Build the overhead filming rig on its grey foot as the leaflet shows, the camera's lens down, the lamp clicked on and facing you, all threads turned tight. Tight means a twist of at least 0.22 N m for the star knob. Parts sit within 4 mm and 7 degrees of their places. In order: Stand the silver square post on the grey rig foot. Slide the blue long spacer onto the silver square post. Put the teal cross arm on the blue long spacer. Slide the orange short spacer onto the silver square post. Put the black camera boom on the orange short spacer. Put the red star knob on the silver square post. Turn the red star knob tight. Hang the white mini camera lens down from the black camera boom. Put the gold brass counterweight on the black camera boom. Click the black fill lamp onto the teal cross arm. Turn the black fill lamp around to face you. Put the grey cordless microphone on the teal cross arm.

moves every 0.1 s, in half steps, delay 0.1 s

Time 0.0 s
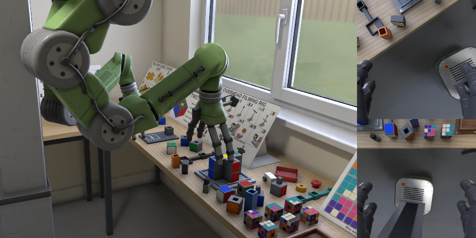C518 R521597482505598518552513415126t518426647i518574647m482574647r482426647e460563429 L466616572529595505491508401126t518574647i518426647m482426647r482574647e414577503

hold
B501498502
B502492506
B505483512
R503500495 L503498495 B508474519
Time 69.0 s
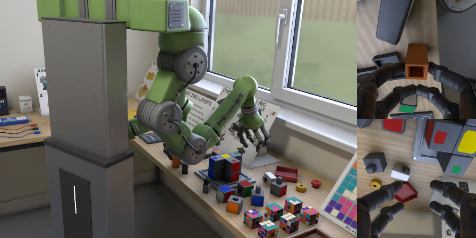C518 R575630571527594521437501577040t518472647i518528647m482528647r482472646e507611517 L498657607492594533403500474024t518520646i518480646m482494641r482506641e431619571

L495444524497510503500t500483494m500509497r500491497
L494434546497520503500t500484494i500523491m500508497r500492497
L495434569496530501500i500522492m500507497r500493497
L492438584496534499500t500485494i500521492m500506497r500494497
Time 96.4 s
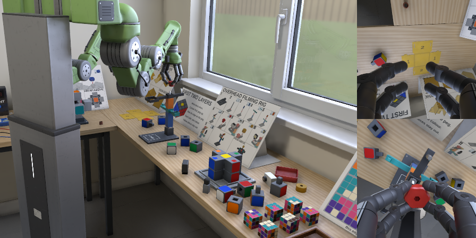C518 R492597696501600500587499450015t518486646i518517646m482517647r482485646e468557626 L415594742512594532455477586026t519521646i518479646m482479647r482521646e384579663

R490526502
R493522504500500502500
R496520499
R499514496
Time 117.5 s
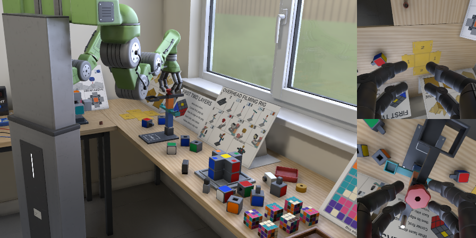C518 R491608697500600500414500550035t518474646i518526647m482526647r482474647e467564625 L415594742512594532455477586026t519521646i518479646m482479647r482521646e384579663

R501500496500390500500
R499498496502390500500
R499498496502388500500
R499498496500388500500
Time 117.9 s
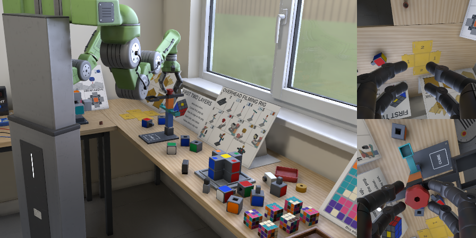C518 R491608697500600500404500471035t518474646i518526647m482526647r482474647e467561625 L415594742512594532455477586026t519521646i518479646m482479647r482521646e384579663

R500498498500390500500
R500498498502390500500
R501500496502388500500
R501498496500388500500
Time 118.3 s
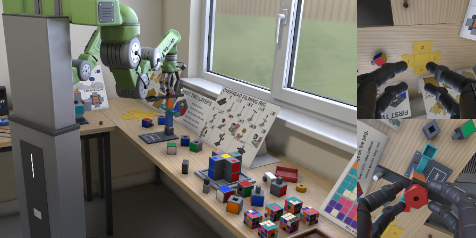C518 R490608697500600500457500410035t518474646i518526647m482526647r482474647e467558624 L415594742512594532455477586026t519521646i518479646m482479647r482521646e384579663

R501498496500390500500
R500498498502390500500
R500498498502390500500
R499498496500388500500
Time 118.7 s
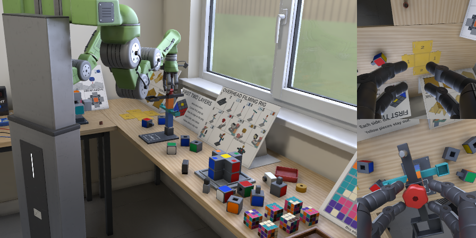C518 R491608697500600500536500407035t518474646i518526647m482526647r482474647e467558624 L415594742512594532455477586026t519521646i518479646m482479647r482521646e384579663

R499498496500388500500
R502500498502390500500
R502498498502396500500
R501498496500434500500
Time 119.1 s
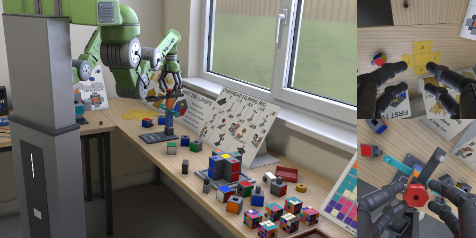C518 R491608697500600500593500463035t518474646i518526647m482526647r482474647e467558624 L415594742512594532455477586026t519521646i518479646m482479647r482521646e384579663

R499498496500476500500
hold
hold
R500500498500502500500t500502500i500496500m500497500r500503500e503506505
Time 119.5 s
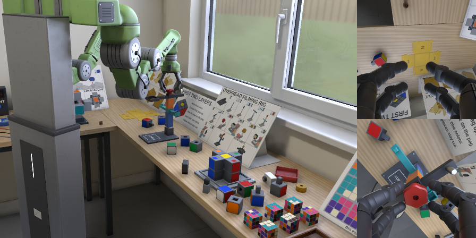C518 R491608697500600500600500492035t518474646i518526647m482526647r482474647e467559624 L415594742512594532455477586026t519521646i518479646m482479647r482521646e384579663

R499500496500506500500t500508500i500494500m500491500r500508500
R499500496500508500500t500510500i500494500m500495500r500505500
R502500498500508500500t500504500i500494500m500495500r500505500
R502500498500510500500i500498500r500501500
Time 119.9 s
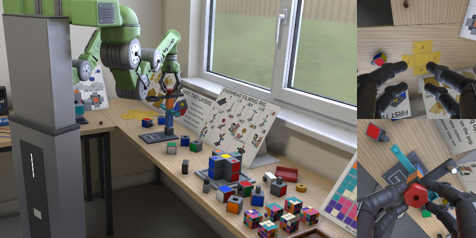C518 R490608697500600500599500489024t518481646i518521647m482520647r482480647e467560624 L415594742512594532455477586026t519521646i518479646m482479647r482521646e384579663

R501500496500518500500t500507497i500487495m500487495r500513495
R499500496500552500500t500512495i500483492m500482492r500518492
R499500496500590500500t500512495i500483493m500482493r500517493
R500498498500608500500t500514494i500482492m500481492r500518492
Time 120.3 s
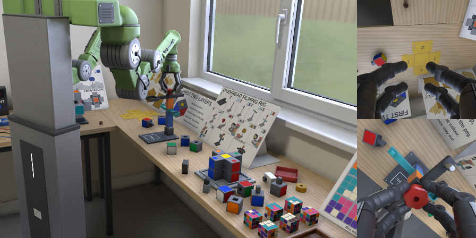C518 R491608697500600500595500469016t519483646i518515645m482516645r482484645e467561625 L415594742512594532455477586026t519521646i518479646m482479647r482521646e384579663

R501496496500610500500t500516493i500478490m500477490r500522490
R501496496500610500500t499519491i500475487m500474487r500526487
R499496496500610500500t499520490i500472485m500472485r500528485
R500496498500610500500t499521490i500470483m500469483r500531483e501510506
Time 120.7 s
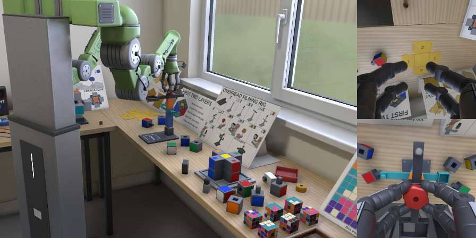C518 R491608697500600500544500410013t519485645i518514645m482514645r482485645e467566626 L415594742512594532455477586026t519521646i518479646m482479647r482521646e384579663

R500496498500610500500t499520490i500471484m500471484r500529484e500500502
R499496496500610500500t499519491i500472485r500529485e500494502
R501496496500610500500t499517492i500473486m500473486r500527486
R501496496500610500500i500475487m500474487r500526487e502504508
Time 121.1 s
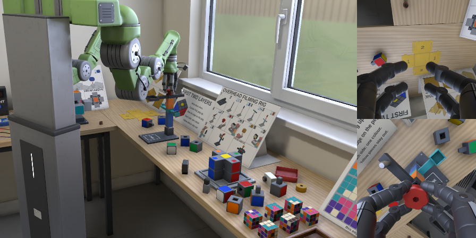C518 R490608697500600500465500406011t520486645i518514645m482513645r482486645e467568626 L415594742512594532455477586026t519521646i518479646m482479647r482521646e384579663

R502496498500610500500t498516492i500476487m500475487r500525487e501498506
R500496498500612500500t498515493i500476488m500476488r500524488e501494506
R499496496500612500500i500477488m500477488e501496506
R499496496500610500500e501498506
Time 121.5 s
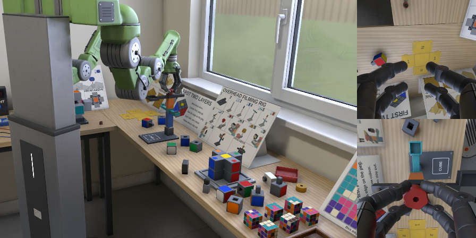C518 R491608697500600500408500462011t520486645i518514645m482513645r482486645e467568626 L415594742512594532455477586026t519521646i518479646m482479647r482521646e384579663

R499496496500610500500t499515493e503496505
R501496496500610500500e503496505
R501496496500612500500e503500503
R501496496500612500500i500478489m500477489r500523489e503498505
